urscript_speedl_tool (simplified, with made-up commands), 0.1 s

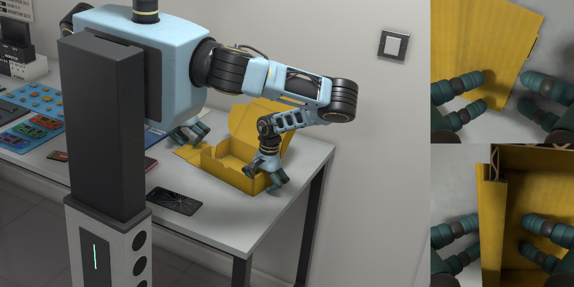R 196 989 1465, -2 100 1, -78 -2 62, 37, tips 19 -27 111, 19 27 111, -19 26 111, -19 -27 111. L -35 985 1700, 22 97 -10, -88 24 42, 34, tips 19 25 109, 19 -25 109, -19 -25 109, -19 25 109. Base. Camera 986, 2 50 87, 100 -5 0

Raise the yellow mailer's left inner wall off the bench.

right: speedl(in_tool([0.000, 0.000, 0.000, 0.00, 0.00, 0.00]), a=5)
right: rq_move(154)
right: set_thumb([0.000, 0.000, 0.000])
right: set_index([0.000, 0.000, 0.000])
right: set_middle([0.000, 0.000, 0.000])
right: set_ring([0.000, 0.000, 0.000])
left: speedl(in_tool([0.010, -0.031, 0.000, 0.25, 0.02, -0.02]), a=5)
left: rq_move(177)
left: set_thumb([0.000, 0.000, 0.000])
left: set_index([0.000, 0.000, 0.000])
left: set_middle([0.000, 0.000, 0.000])
left: set_ring([0.000, 0.000, 0.000])
set_base([0.000, 0.000, 0.00])
